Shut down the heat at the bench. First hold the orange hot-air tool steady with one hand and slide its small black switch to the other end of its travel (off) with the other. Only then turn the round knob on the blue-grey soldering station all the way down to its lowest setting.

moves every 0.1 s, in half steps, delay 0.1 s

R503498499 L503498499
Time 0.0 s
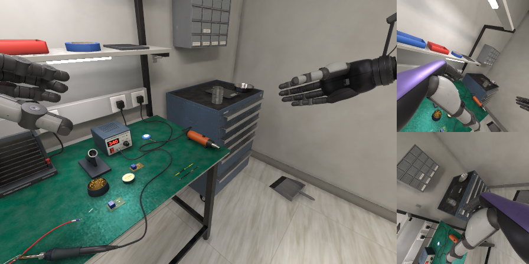C530 R592545426405530514525539589168t526482716i537682718m507683719r478684713l451681680e726576309 L432532334574544551551514415168t526518716i537318718m507317719r478316713l451319680e412583174

R503502499e493498527 L501502498
R503510499e482522530 L501510498e501510509
R501520498e473542531 L501522498e501522509
R501530498e471552531 L503532499e501534511
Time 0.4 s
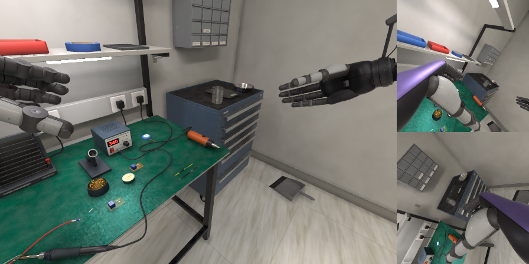C530 R592547426406530514525539589168t526482716i537682718m507683719r478684713l451681680e724579309 L432534334574544551551513415168t526518716i537318718m507317719r478316713l451319680e412584174

R503540499e473558527 L503540499e501544511
R503548499e474562523 L501546498e501550509
R500554500e473564521 L501552498e504552508
R500548500e476556522 L503548499e501548509
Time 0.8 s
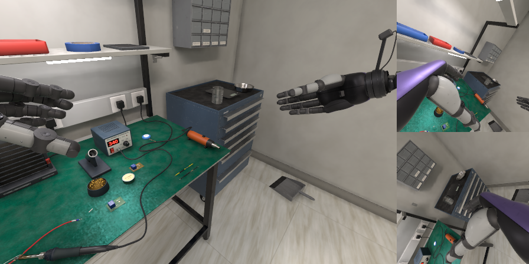C530 R592557426406530514525539589168t526482716i537682718m507683719r478684713l451681680e719594310 L432544334574544551551513415168t526518716i537318718m507317719r478316713l451319680e411594174

R503540499500500500500e482546524 L503540499e501544511
R503534497e487538527 L503534499e498540512
R503536499e488538526 L501536498e496540511
R503540499e488542524 L501542498498500499500e498544512
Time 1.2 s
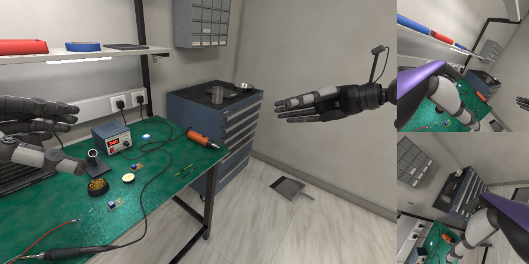C530 R592567426406530514526539589168t526481716i537682718m507683719r478684713l451681680e714609310 L432555334574544551551514415168t526518716i537318718m507317719r478316713l451319680e410606174

R503542499e487544521 L503542499e498546512
R501540498e488542524 L503538499e498546512
R501538498e488542524 L501536498e497546510
R501540498e489542522 L501540498e497546510
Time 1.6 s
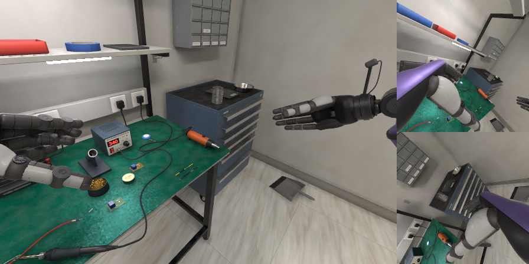C530 R592576426406530514525539589168t526481716i537682718m507683719r478684713l451681680e712618310 L432563334574544551551513415168t526518716i537318718m507317719r478316713l451319680e409614175

R503540499e489542522 L503540499e499548510
R503542499e488544519 L503542499e499548510
R503540499e488542519 L503540499e497548510
R501540498e490542520 L503538499e497548510
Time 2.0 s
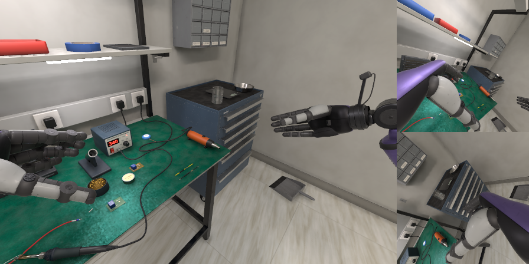C530 R592587426406530514525539589168t526481716i537682718m507683719r478684713l451681680e709632310 L432574334574544551551513415168t526518716i537318718m507317719r478316713l451319680e408627176

R501540498e488542519 L503538499e497548510
R503540499e488544519 L503538499e497546510
R503538499e488542519 L501536498e495546509
R503534499e489540522 L503532499e494544511
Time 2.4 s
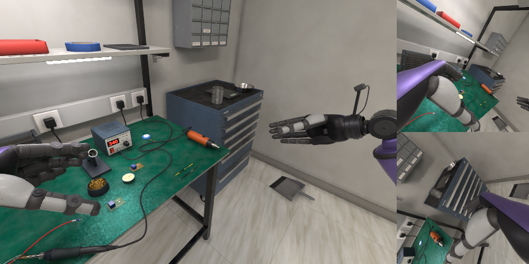C530 R592596426406530514525539589168t526481716i537682718m507683719r478684713l451681680e706643310 L432583334574544551552513415168t526518716i537318718m507317719r478316713l451319680e406637176

R503526499e490538526 L503524499502502501500e492540512
R503516499e490528526 L503514497e492530512
Re492516527 L503504497e498514508
R501498498
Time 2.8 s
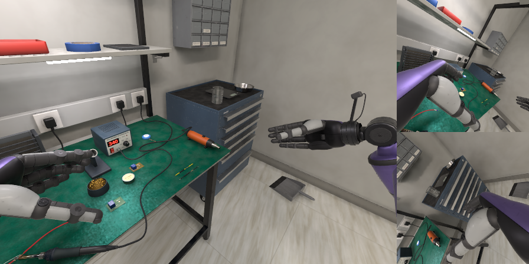C530 R592600426406530514525539589168t526482716i537682718m507683719r478684713l451681680e704651312 L432587334574544551551513415168t526518716i537318718m507317719r478316713l451319680e404643178

hold
hold
hold
hold
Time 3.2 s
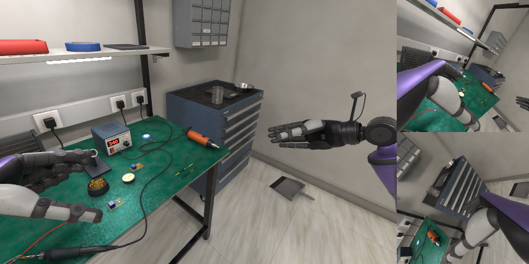C530 R592600426406530513525539589168t526481716i537682718m507683719r478684713l451681680e704650313 L432587334574544551551513415168t526518716i537318718m507317719r478316713l451319680e404642178

Rt512507502i501506498m500502500
Rt564546501i503526488m500516498r499507498l499501499
Rt600598476i506551470m500540492r498521493l495508495
Rt585640441i508557458m501559479r494551474l489518487
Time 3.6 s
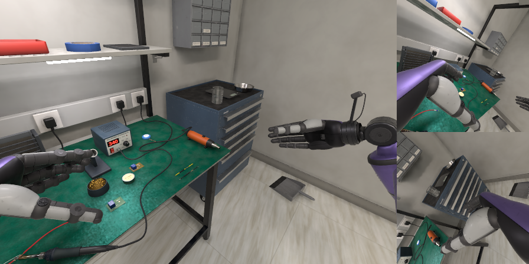C530 R592600426406530514525539589162t571508720i539697712m507694718r478688712l451679681e704650313 L432587334574544551551513415168t526518716i537318718m507317719r478316713l451319680e404642178

Rt515646419i506539468m501562465r493550471l482532473
Rt467603438i504518482m501534477r494540470l484528474
R503498499501498503500t467546473m500517485r497516486l490516483
Rt486510496i499503497m500503497
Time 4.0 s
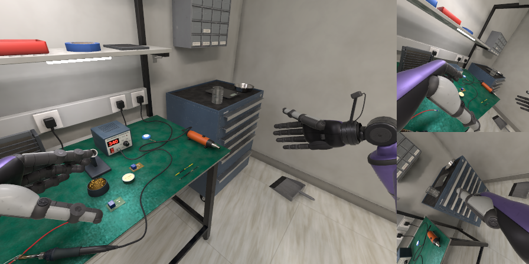C530 R592600426406530514526539588052t610674634i546745678m508761687r470747678l433709658e704650313 L432587334574544551551513415168t526518716i537318718m507317719r478316713l451319680e404642178

Rt498485513i488460531m498460526r501480516l499499500
Rt488462521i483400549m499375531r504411535l504461521
Rt470439518i487358537m502328472r510342496l518392511
Rt449426498i496391511m504369422r511354426l526369460
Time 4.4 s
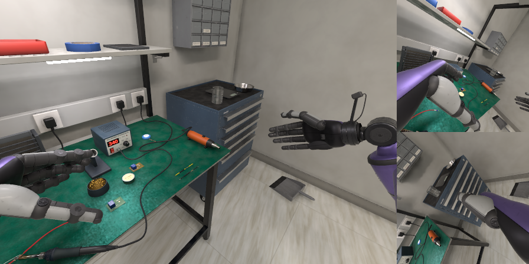C530 R592600426405529513524539589000t594651653i530675720m506669720r472685708l435682676e703651312 L432587334574544551551513415168t526518716i537318718m507317719r478316713l451319680e404642178

Rt451438487i501445495m504445428r508422414l520411426
R501500498t467462488r503483450l513472444
Rt488488495i500495499r501498488l505498480
Rt495496497i500495499m500499496r500500492l502501492 Lt500499500i500501500m500501500r500501500l500501500
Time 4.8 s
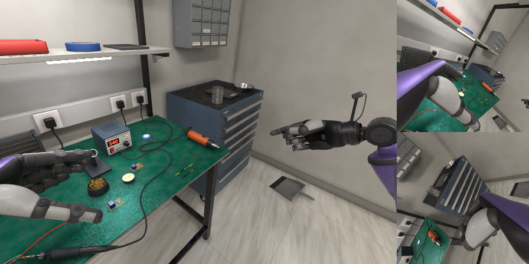C530 R592600426405529513525539589000t540580642i529593720m511576638r483569623l461567611e704651312 L432587334574544551551513415168t526518716i537318718m507317719r478316713l451319680e404642178

R497498501503500497500i500496499m500499496l500501494 L509494505497500501500t500491501i500509501m500509500r500509500l500506504
R488498505506498494500i500497499m500499496r500501496 L520492517494500505500t500487501i500514501m500512500r500512500l500508504
R479496508507494490500i500497499m500500496 L533490534489500507500t500485501i500513500m500512500r500512500
R474496509510494488500 L541488544487498508500t500487500i500511500m500512500r500512500
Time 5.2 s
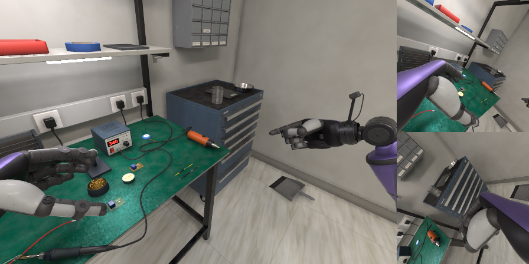C530 R589600427407533512524534591000t537578640i529587719m511575633r483570616l461568605e704649315 L436586338573547549550511414148t526505718i537332719m507329719r478328713l451327684e403639183

R471494512514492488500i500497499m500501498 L548484555488496511500t500487500i500512500m500512500r500512500l500501501
R467492511517490486500i500497499m500501498 L551482564489494513500t500487500i500512500m500512500r500512500l500502501
R464492514517492485500i500498500 L553480571491492516500t500487500i500512500m500512500r500512500l501504502
R461490511519492485500 L551478573495490517500t500488500i500512500m500512500r500512500l501506503
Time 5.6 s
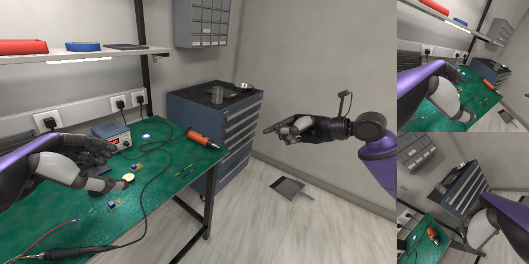C530 R581599430410542510520521596000t537578640i530584718m511576630r483570616l461568605e706644323 L446584352568558546552506415116t526488718i537347719m507344719r478344713l451330685e402627200

R461488511519490485500 L549476572500488519500t500490500i500512500m500512500r500512500l500505502e502444561
R460490508519490485500 L548476574507488519500t500491500i500512500m500512500r500512500l500508503e490436545
R460488508519490487500 L546474573511490518500t500491500i500512500m500512500r500512500l500506503e489434536
R460488506519492487500 L545478571513492519500t500491500i500510500m500512500r500512500l500512503e506454542
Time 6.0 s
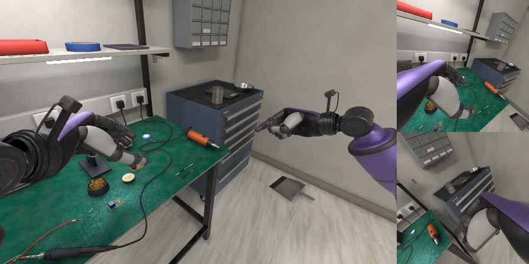C530 R573598432414551509514506599000t537578640i530583718m511576630r483570616l461568605e706639330 L454581367558565549556513418091t526477718i537361719m507358719r478358713l452337689e401616211

R460486506519492485500 L543478570517492520500t500492500i500505500m500505500r500505500l500518502e527480548
R460486506519492485500 L547480571519494521500t500499500i500503500m500505500r500505500l500511501
R458486506519490487500 L549480572520496523500t500499500m500503500l500505498
R459486504519490487500 L552484569520500523500t500498500l500507499
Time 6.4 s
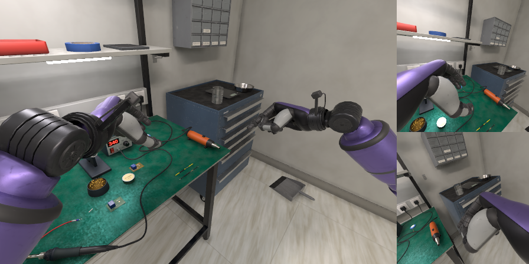C530 R564597434420560510506491599000t537578640i530583718m511576630r483570616l461568605e707631339 L462577384545569557555529421075t526470718i537369719m507368719r478367713l452355692e405606222

R461484503519490485500 L553486565522502524500l500510500e537508541
R460482500519490485500 L552492562522502524500i500502500m500501500l500508500e537510535
R458484501519490487500 L551496558522504524500t500491499i500506499m500503499e537512530
R458484501519490487500 L552496554522506524500t500497500i500502500m500501500e535512528
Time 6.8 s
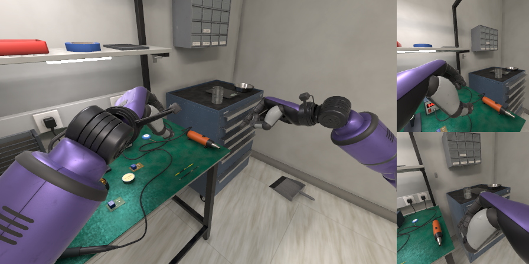C530 R555594435427568512495477597000t537578640i530583718m511576630r483570616l461568605e707621349 L473575400534569564544548424071t526467718i536371719m507370719r478369713l452364691e412603233

R458486499519490485500 L549502551520506523500t500501500i500498500m500499500e526498525
R459484498521490488500 L551508552518508522500e522492524
R459486496521490488500 L550510549516510524500
R459488496519490487500 L548516547513510525500
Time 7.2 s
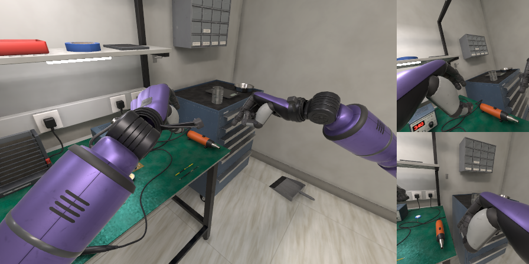C530 R545592436436575518483463591000t537578640i530583718m511576630r483570616l461568605e705606361 L484576414525568569525565428070t526466717i537370719m507370719r478369713l452365691e419597241

R458488495519488487500 L546522548513510525500
R456490494519488487500 L543526549511512524500e530492526
R458494493519490487500 L540532552509512524500e529478528
R458498493519490487500 L535536555505512525500e532466531
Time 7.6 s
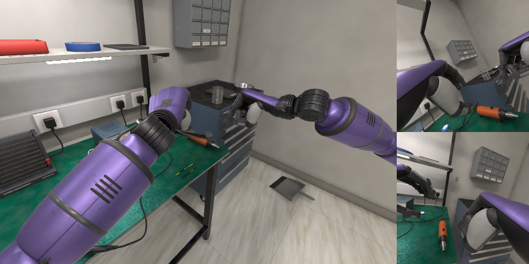C530 R536591436443579522471455585000t537578640i530583718m511576630r483570616l461568605e703596367 L492582425518568571506571430070t526466717i537370719m507370719r478369713l452365691e423593246

R459504491519488487500 L527540555501512523500e533448534
R461512492519488487500 L519542554495512523500e539426537
R470514495516490488500 L506536546492510518500e538416533
R480514496513492493500 L499522531490506512500e535420528
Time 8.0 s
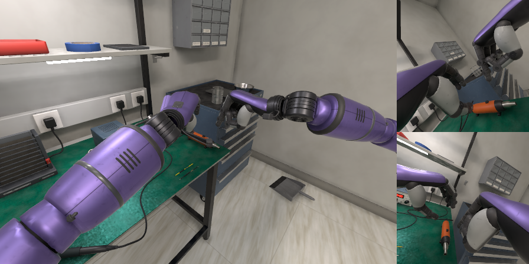C530 R528593435451582529459448575000t537578640i530583718m511576630r483570616l461568605e700581374 L497593437512574566485568428071t527466717i537370719m507370719r478369713l452365691e430577254

R485512495510492495500 L496514520489504509500e537436522
R489512496510494495500 L496512511487504507500e540452521
R490512497508494494500 L498506506488504505500e538468518
R491514495508494496500 L499496502491504503500
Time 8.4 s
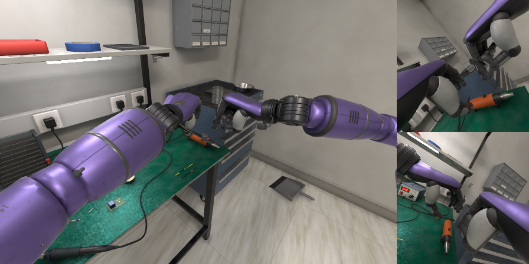C530 R524597435455582534451445568000t537578640i530583718m511576630r483570616l461568605e697573377 L497598442511582557476558422071t527466717i537370719m507370719r478369713l452365691e439558260

R494512498508496496500 L501494503491502501500e534496517
R498510499505496497500 L504498499493502502500
L505498497497500501500
R503496499
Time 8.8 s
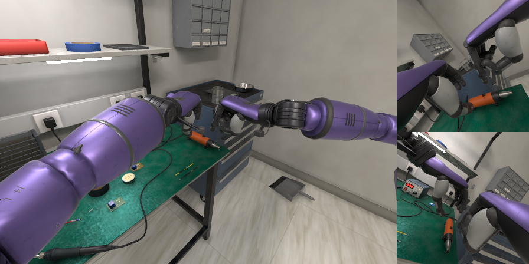C530 R522600435456582537448444564000t537578640i530583718m511576630r483570616l461568605e697572378 L497599442512585551473553419071t527466717i537370719m507370719r478369713l452365691e443555261

hold
hold
hold
hold
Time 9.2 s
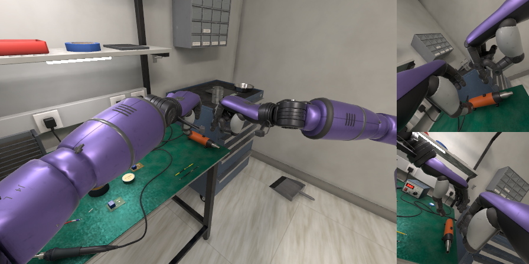C530 R522600435456582536448443564000t537578640i530583718m511576630r483570616l461568605e697573378 L497598443512585552474553420071t527466717i537370719m507370719r478369713l452365691e443555262

R505496497 L504496493
R505494497 L504494493
R505494497
L502496492
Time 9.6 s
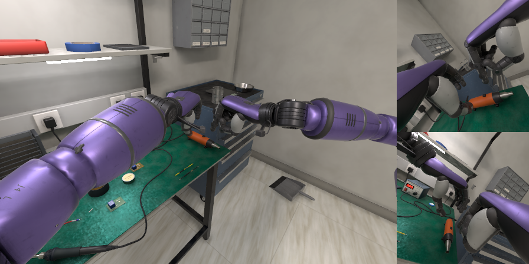C530 R523599435456582536449443564000t537578640i530583718m511576630r483570616l461568605e697573378 L497598443511585552474553420071t527466717i537370719m507370719r478369713l452365691e443554261

hold
hold
R501502498 L506524500t500495500i500504500m500505500r500505500l500504500
R501504498 L508550507e526556517
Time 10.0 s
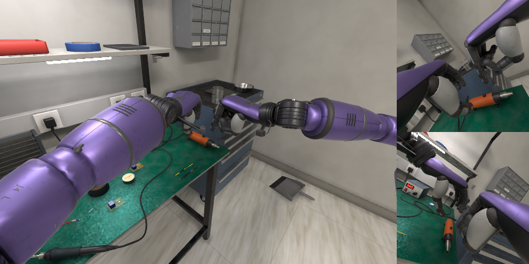C530 R523599435456582536449443564000t537578640i530583718m511576630r483570616l461568605e697573378 L497598442511584552474553420070t527466717i537370719m507370719r478369713l452365691e443554261

R498510499 L509564511i500504500r500505500l500504500e531564516
R498508499 L507558511t500497500i500504500m500504500r500505500l500504500e531564516
R497504497 L506540506t500497500i500504500m500504500r500505500l500504500e531558516
R497508495 L506530506t500497500i500504500m500505500r500505500l500505500e530550512
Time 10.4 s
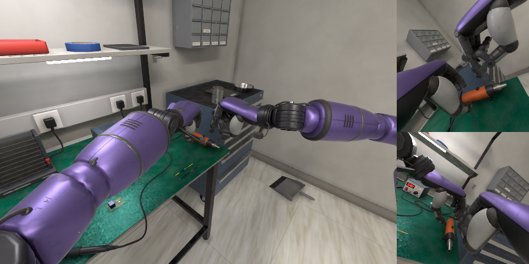C530 R521602435456582536449443564000t537578640i530583718m511576630r483570616l461568605e696572378 L498612446512585552473553419058t527461717i536377719m507377719r478377713l452372691e448564264

R499510497 L505518504t499496500i500504500m500504500r500505500l500505500e528538511
R499508497 L504510499t499496500i500504500m500504500r500505500l500505500e522532509
R499504497500498500500 Lt500498500i500504500m500504500r500505500l500505500e517526505
R501504498 L504502495502500501500t500497500i500504500m500504500r500505500l500505500
